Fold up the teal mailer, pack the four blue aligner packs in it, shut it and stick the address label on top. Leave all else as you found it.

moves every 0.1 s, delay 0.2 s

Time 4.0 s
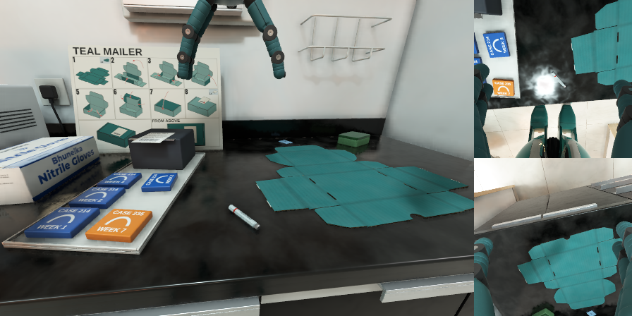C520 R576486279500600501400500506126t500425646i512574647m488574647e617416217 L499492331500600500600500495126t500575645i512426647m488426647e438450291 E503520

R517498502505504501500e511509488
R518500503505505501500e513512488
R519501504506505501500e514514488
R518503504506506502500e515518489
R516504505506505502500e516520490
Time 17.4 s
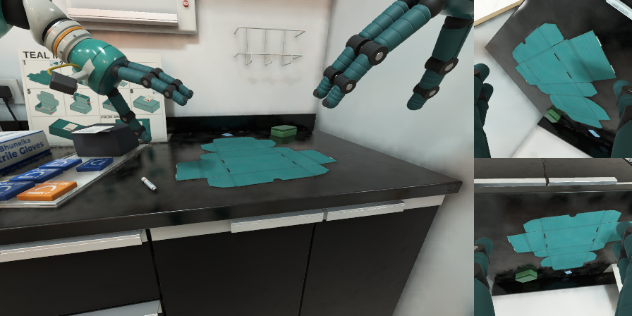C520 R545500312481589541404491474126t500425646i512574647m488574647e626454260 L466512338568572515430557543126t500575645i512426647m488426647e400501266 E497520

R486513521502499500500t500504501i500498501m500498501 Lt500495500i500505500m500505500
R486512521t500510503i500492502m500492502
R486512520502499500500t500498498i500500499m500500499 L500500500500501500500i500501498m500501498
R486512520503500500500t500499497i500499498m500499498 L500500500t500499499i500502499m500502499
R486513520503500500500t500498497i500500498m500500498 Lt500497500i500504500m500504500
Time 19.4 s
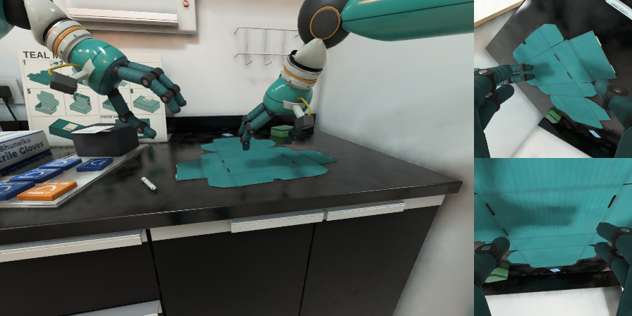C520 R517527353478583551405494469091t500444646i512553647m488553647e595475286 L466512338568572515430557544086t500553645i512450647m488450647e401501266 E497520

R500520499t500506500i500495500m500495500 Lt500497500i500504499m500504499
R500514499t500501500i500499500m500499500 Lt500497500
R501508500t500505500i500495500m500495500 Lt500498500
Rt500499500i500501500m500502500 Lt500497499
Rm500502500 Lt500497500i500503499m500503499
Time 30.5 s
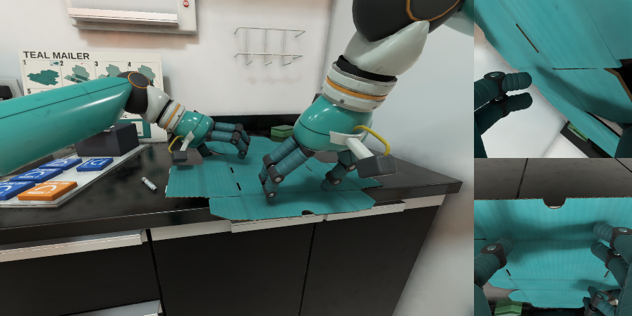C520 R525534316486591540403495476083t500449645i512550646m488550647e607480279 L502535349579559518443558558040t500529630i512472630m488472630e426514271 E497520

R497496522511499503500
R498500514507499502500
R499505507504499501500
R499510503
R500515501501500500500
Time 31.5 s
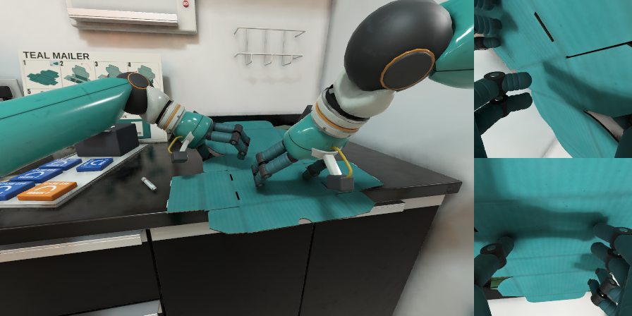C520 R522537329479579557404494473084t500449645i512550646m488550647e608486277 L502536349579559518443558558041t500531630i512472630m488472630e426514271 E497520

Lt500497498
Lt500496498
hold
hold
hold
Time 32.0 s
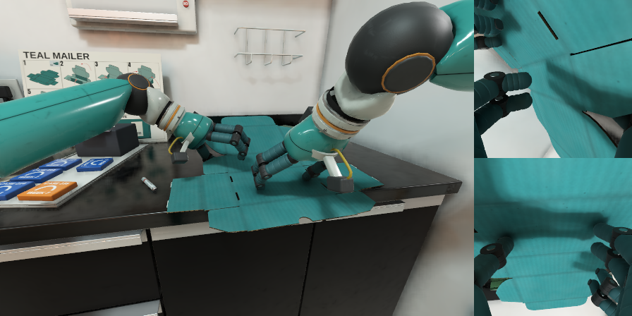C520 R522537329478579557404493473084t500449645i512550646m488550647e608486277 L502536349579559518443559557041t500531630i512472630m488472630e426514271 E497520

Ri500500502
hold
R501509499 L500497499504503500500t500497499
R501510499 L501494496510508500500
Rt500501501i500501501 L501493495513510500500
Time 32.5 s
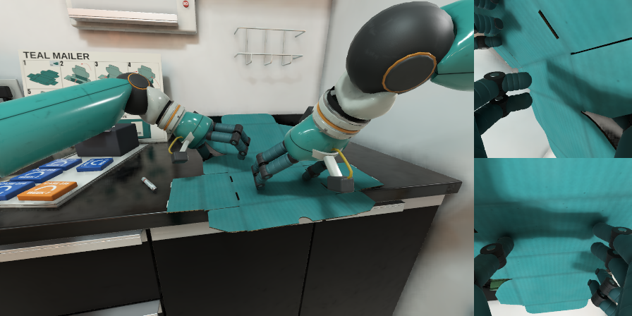C520 R522537329478579557404492473084t500449645i512550647m488550647e608486277 L502536349579559518443558558040t500530630i512472630m488472630e426514271 E497520

R501510499 L500494494514511501500t500498499i500501500m500501500
L499497493514510501500t500497499
L499498493514510501500
Rt500500499 L499499494514509501500
L499499494514509502500t500497499
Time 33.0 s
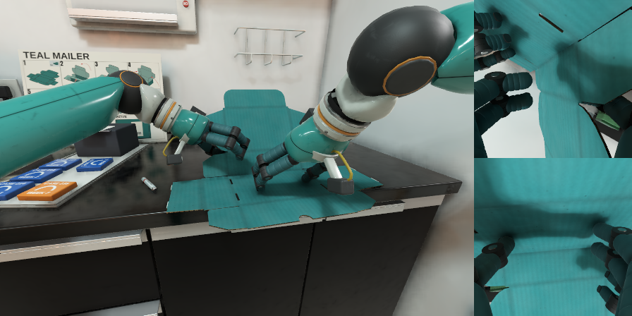C520 R523537329477579557404492473083t500449646i512550647m488550647e608487276 L502533345582555517456541580039t500529630i512473630m488473630e424516269 E497520

Rt500499499 L499500493514509502500t500497499
L499500493514509502500
R500508499 L499500493514509502500t500497499
L499501493514509502500t500497499
L499501493514509502500
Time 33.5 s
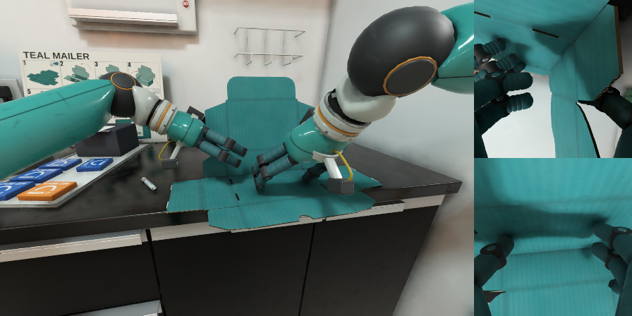C520 R523537329477579557404491473084t500449645i512550647m488550647e608487276 L502533342583553517470516594038t500528630i512473630m488473630e421518266 E497520

Ri500502500 L498502493514509503500
L499502491513509505500
L500503488512508507500
L501506484511508508500
Rt500501501 L501508481509508508500
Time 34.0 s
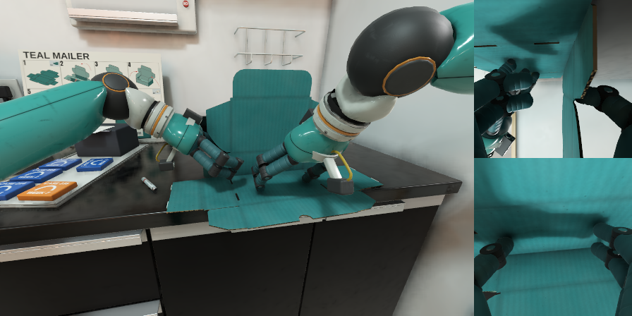C520 R522538329477579557404491473084t500448645i512550646m488550647e608487276 L501533337582555517487490599037t500528630i512473630m488473630e419520264 E497520

L500504492502503503500
Ri500502501 L499496510493495497500
L499493519488491493500
L500495517487490492500
L500497514486490493500t500501500
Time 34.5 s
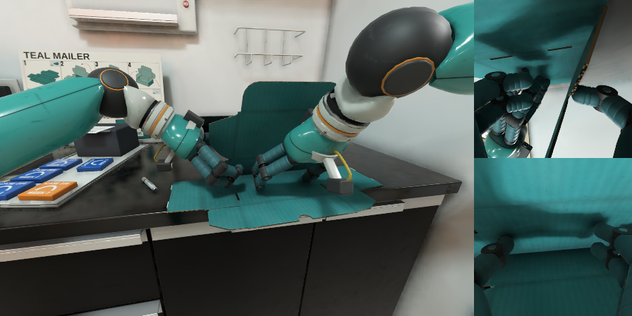C520 R523538329478579557404492473084t500449646i512550646m488550647e608487277 L501534335580558516490486598036t500526629i512473630m488473630e417520263 E497520

L500497512486490494500t500501500
L501499510485490496500
L501499509485490497500
Ri500502502 L500499509485490498500
L500500509484490499500t500501500
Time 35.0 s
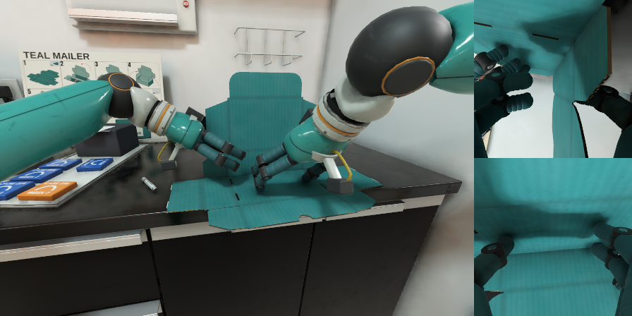C520 R522537329478579557404492473084t500449646i512550646m488550647e608487277 L502533341583553517471515595037t500527629i512473630m488473630e421519266 E497520

L500501508485490499500
L500501508487491499500
L497501506491494499500
L492501503494496499500i500499500m500499500
L481501499
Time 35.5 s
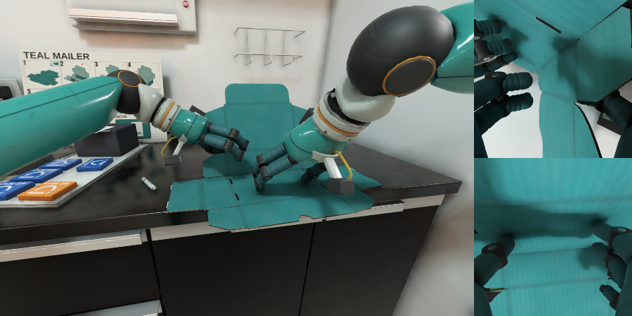C520 R522537329477579557404492473083t500449646i512550647m488550647e608487277 L502533345582555517457539581038t500528629i512473630m488473630e424516269 E497520

Ri500503500 L468501495t500501500
L461500492500500500500
Rt500499499 L459500492
L471501495
L487501498
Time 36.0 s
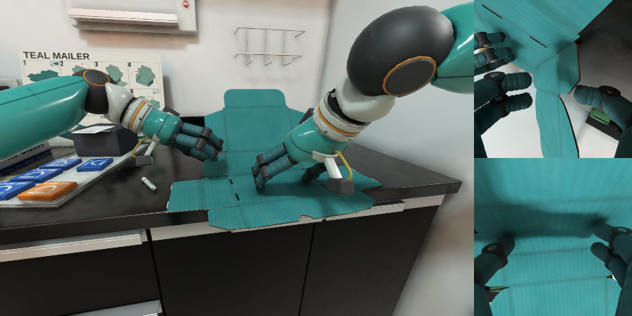C520 R523537329477579557404492473083t500449646i512550647m488550647e608487277 L489533343581555517455542578039t500529629i512472630m488472630e416517265 E497520

hold
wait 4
L500501501
hold
hold
R502498500498500497500 L500501500
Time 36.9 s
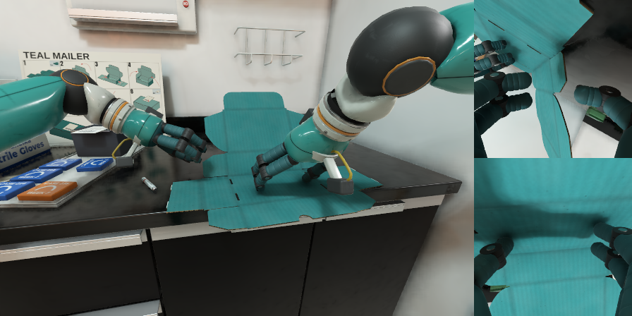C520 R522537329477579557404492473084t500448645i512550646m488550647e608487277 L482533342581555517455542579039t500529629i512472630m488472630e412517263 E497520

R504490501496500496500i500503501m500501500e498485505 L500501500499499501500
R509487506493501496500i500501500 L501503500497497506500
R515491508489501495500i500499500 L502504500494495511500
R520496510485502494500 L503507500492493513500
R522498511482502494500t500499501m500501500 L503507500491492514500
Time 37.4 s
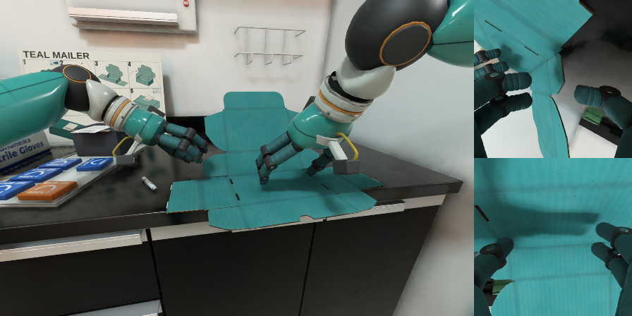C520 R526534330481584550404494474085t500449645i512553647m488550647e608482278 L482534342578560518450542576039t500529629i512472630m488472630e412517263 E497520

R521498511481502495500 L502507500492493514500
R521498511482501495500t500499500 L502507500492493514500
R522499511482501494500m500501500 L503507499492493514500
R521500511483502494500 L503507500492493514500
R517501509485501495500 L503507500492493514500
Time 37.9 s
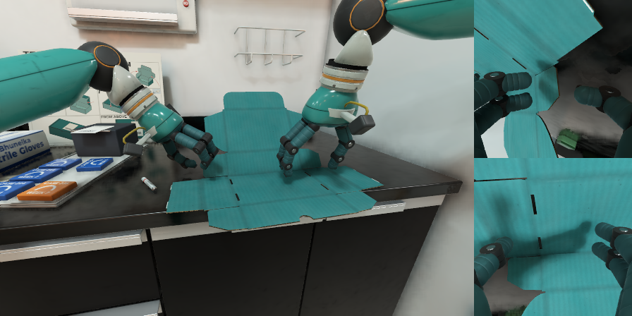C520 R537533336492597521402497478086t500448646i512552647m488551647e605475281 L483537342557580516430537561039t500529629i512472630m488472630e413510269 E497520

R513505507489501496500 L505507500492493514500
R509510504493501498500 L508506501492493514500
R505515501 L511506502493493513500
R502517500499500499500 L518504503495496508500
R500516500 L522501502498497503500
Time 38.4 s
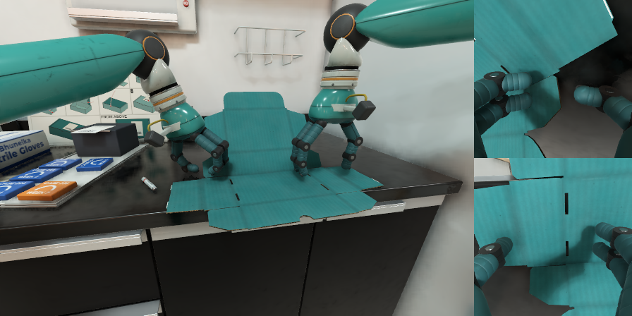C520 R545535339499600500402499480087t500447645i512552647m488551647e598475285 L485541342533594509415525546039t500529629i512472630m488472630e422502276 E497520

R499509500 L518496493500492501500
Ri500501500m500502500 L513494482500485500500
L513493481500482500500e494507496
L518492485500482500500t500500501
Ri500502500m500503500 L523493493500483500500
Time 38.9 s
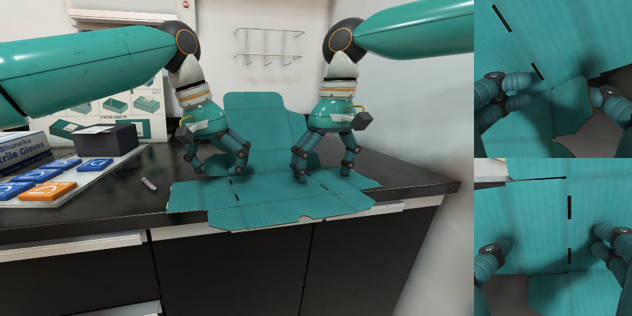C520 R545539339498600500402498480086t500447645i512551647m488550646e597477285 L494540338526596512407522530040t500529629i512472630m488472630e430501279 E497520

Rm500504500 L526496499499485500500
Rt500500501 L525499508500490500500t500499500
Ri500502500 L524502513500493500500
Rt500499501m500504500 L520507518500496500500
Rm500505500 L516509518
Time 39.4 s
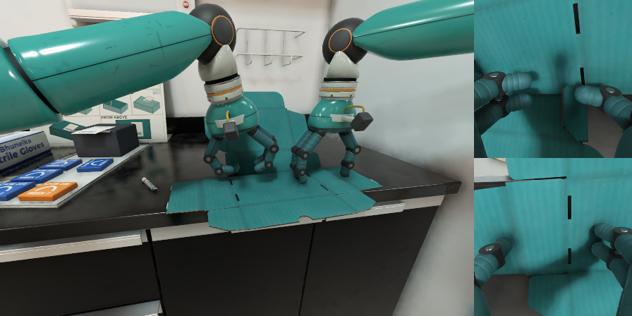C520 R545539339498600500402498480086t500447645i512551646m488550646e597477285 L505538336523596518403522506040t500530630i512472630m488472630e437501280 E497520

Rt500499500i500503500 L509507512
L501501503
Rm500505501 L491492492
Rm500506501 L483485484500501500500
L484480486
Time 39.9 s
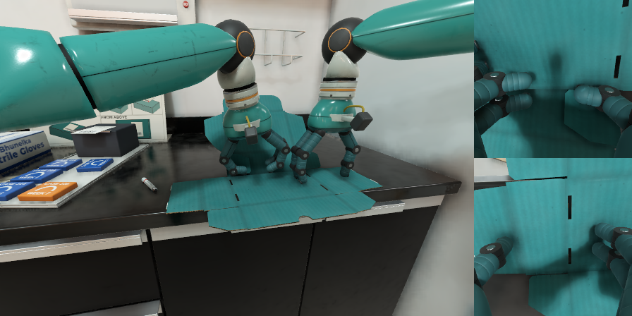C520 R545539339499600500402499480086t500448646i512551646m488551646e597477285 L512540342522596518402522503039t500529630i512472630m488472630e446498281 E497520

Rt500498500 L489477492
Ri500499500 L493470497
Rm500507500 L495467499
L498478497500493497500
Ri500499500m500508500 L502494493499486495500t500501500i500499500m500499500
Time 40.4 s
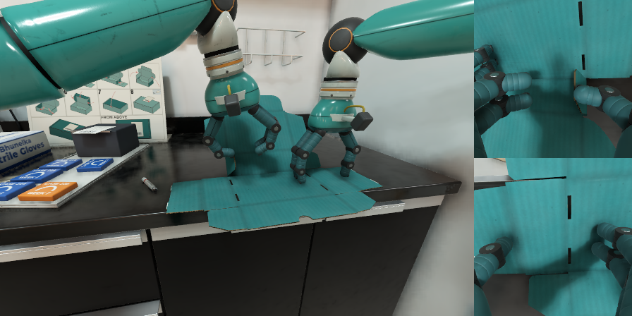C520 R545539339498600500402498480088t500447646i512553646m488550647e597477285 L505526336522596519402522504039t500529630i512472630m488472630e438497281 E497520

L503503491499482494500
L504503491499482494500
Rt500498499 L504504492499482494500
Rm500509500 L504503492500482494500
L504503492500483494500
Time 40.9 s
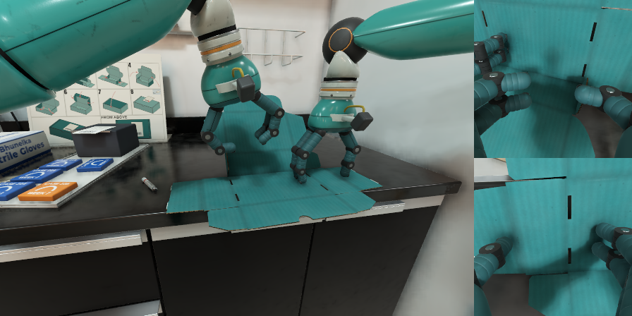C520 R545539339498600500402498480087t500447646i512553646m488551647e597477285 L506524332525594524408531477041t500530630i512472630m488471630e436500280 E497520

L503503491499483493500
Rt500500501 L503504491499482493500
Rm500509500 L504503491500482494500t500501500i500499500m500499500
Rt500501501 L504503491500483494500
L504504491499482494500
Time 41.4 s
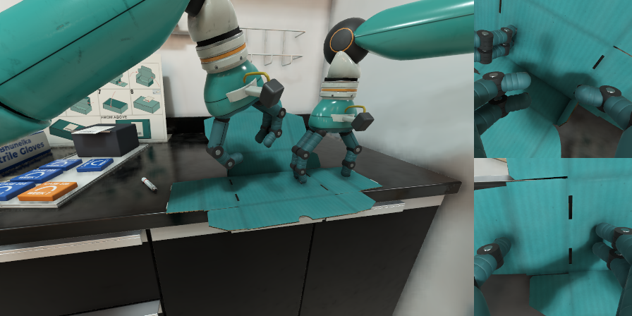C520 R545539339498600500402498480089t500446645i512553646m488552647e597477285 L508525327527590533425541449041t500530630i512472630m488471630e435508276 E497520

Rt500501500 L504504492499482494500
L504503492499483494500i500499500
Rt500501500 L504503491499483494500
L504503491499482494500
Rm500507500 L504503492500482494500
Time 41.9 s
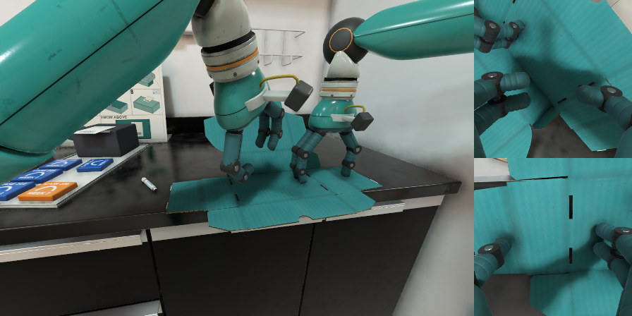C520 R545539339498600500402498480089t500446646i512553646m488553647e597477285 L510526322526588540448548429043t500531630i512471630m488471630e438515272 E497520

Rt500502500 L504504491500483494500t500501500m500499500
L504504491500482494500
L504503491499482494500
L504503492499482494500
L504503492500482494500i500499500
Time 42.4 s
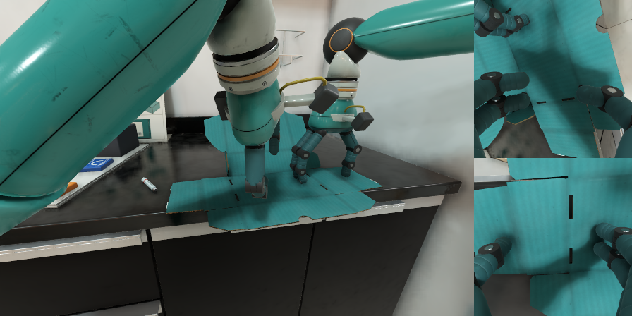C520 R545539339498600500402498480089t500446645i512553646m488553647e597477285 L513528317521585548484552416044t500531630i512470630m488470630e443522268 E497520

L505503491500483494500
Rt500502500m500506500 L505503491499483494500
L504503491499482494500
L504503492500483494500
Ri500499501 L502502496500490496500
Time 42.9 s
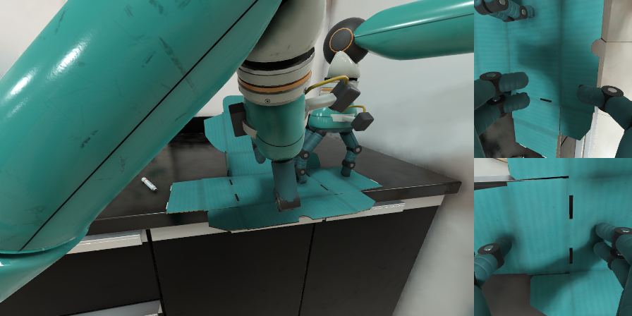C520 R545539339498600500402498480089t500446645i512553646m488553647e597477285 L515529312514584553518551416045t500532630i512469630m488470630e451527263 E497520

L501501500500497499500
Rt500503501m500505500 L500501501
hold
L500504500
Ri500499500 L500519497
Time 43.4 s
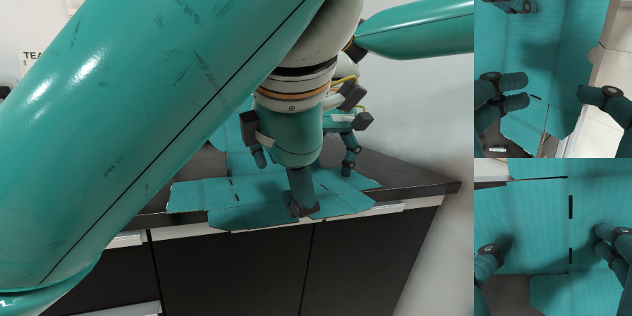C520 R545539339498600500402498480090t500446645i512552647m488555647e597477285 L516529310511583555531550419045t500532630i512469630m488470630e455529260 E497520

Rt500507500i500496500m500495500 L500535495501499501500
Rt500512500i500492501m500491501 L500536497e487515486
Rt500515500i500490501m500488501 L500528500501500500500e489510491
Rt500512500i500492501 L499516504e493505495
Rt500506500i500495500m500493500 L498508508e496501499
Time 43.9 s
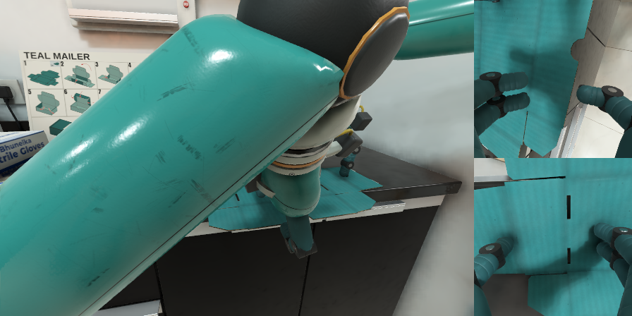C520 R544539339499600500402499480085t500450645i512550646m488555647e597477285 L516542308510582556531551420045t500532630i512469630m488470630e451534255 E497520

Rt500501500i500498500m500496500 L497503515e497497504
Rt500497500i500499500 L496499519499500500500e498494508
Rt500496500i500500501 L498489515496501499500
Rt500495500i500501500m500498500 L500479509493502498500
Rt500495500i500502500m500499500 L500477509491502498500
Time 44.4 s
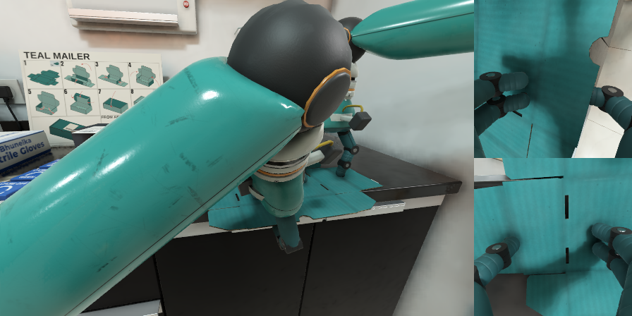C520 R544539339498600500402498480077t500455645i512548646m488551646e597477285 L514544314510583555531550419045t500532630i512469630m488470630e449534255 E497520

Rt500495500 L499478513492502498500t500499499
Ri500502501m500499501 L498482518493502498500
L497487522494502498500
Rt500497501m500499501 L495495525492502499500t500497498
Rt500497500i500502500 L495502526490503498500t500496498
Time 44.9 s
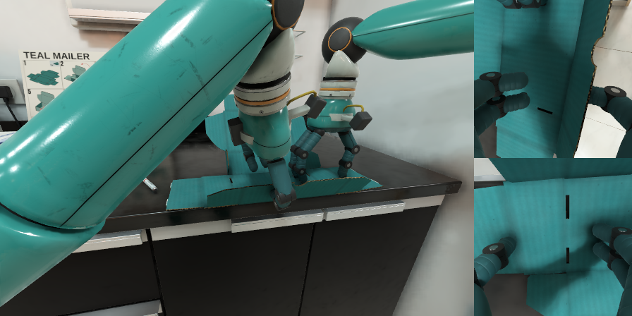C520 R544539339498600500402498480082t500451645i512549646m488552646e597477285 L514534321515589543529537412048t500534630i512469630m488470630e453526263 E497520

L496508525490503497500
L496512522491502498500t500495498
Rt500498500 L497509514494501499500t500496499
L499503503499500500500t500496500
Rm500499500 L502494486508498502500
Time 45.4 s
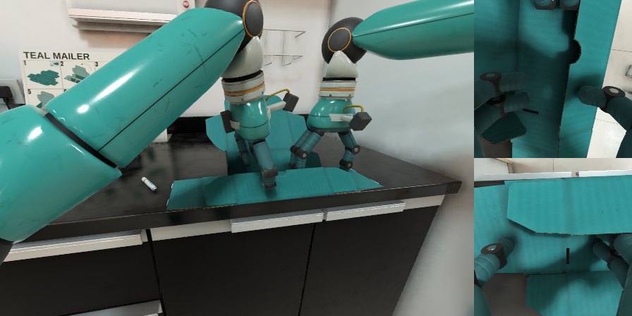C520 R544539340498600500402498481084t500450645i512550646m488552646e597477285 L512536332520594528526522406046t500532629i512469630m488470630e455518269 E497520

L505487472514496503500
L506490468512497503500
L504496473508498502500t500500501
L501496483504499501500t500502501
L497491491t500503501e497499501
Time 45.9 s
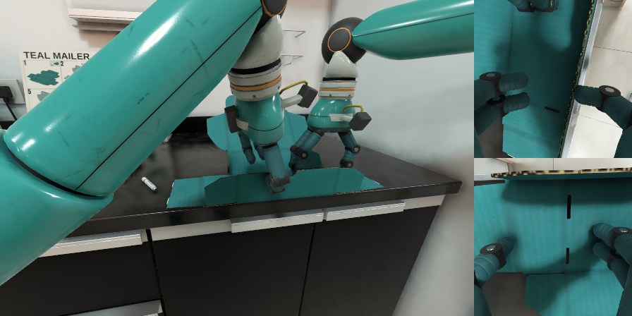C520 R544539340498600500402498481085t500449645i512550646m488552646e597477285 L513532322516590541528536411042t500529629i512469630m488470630e454523266 E497520

L492482494500501501500e495492508
L488475494500503502500e482480519
L486481495499508504500e474476521
L485491497498512507500i500501500e474479516
L486499497497515508500e476483512
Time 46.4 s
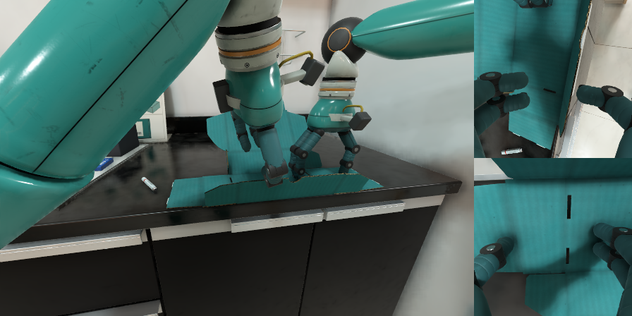C520 R544539340498600500402498481085t500449645i512550646m488552646e597477285 L509523317515589543525539412045t500531630i512469630m488470630e450521268 E497520

L488501498498517509500t500499500m500501500e476483511
L488503498498517509500e477482510
L488503498498516508500t500498500e478481509
L488503498498516508500t500499500i500501500e478480508
L488503498498516508500i500500501e480479508
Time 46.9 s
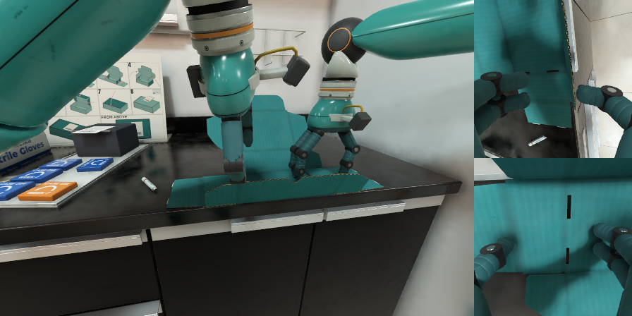C520 R544539340498600500402498481085t500449645i512550646m488552646e597477285 L502523315512592536493537408044t500531630i512470630m488470630e437511275 E497520

L488502498498516508500i500501500e481477507
L488503498498516508500e482477506
L488503498498516509500t500499500m500501500e484477505
L489503498498516509500m500501500e486477504
L489502499498516508500t500497499i500502500m500502500e486476504
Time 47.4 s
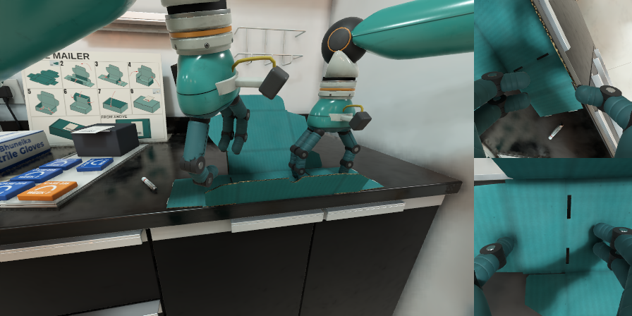C520 R544539340498600500402498481085t500449645i512550646m488552646e597477285 L495525313507595531460531414042t500530630i512471630m488471630e425499279 E497520

L489503499498515508500t500499500i500501500m500501500e488478503
L493503499498509505500e493487501
L498500500t500501500
hold
L500501500500500500500
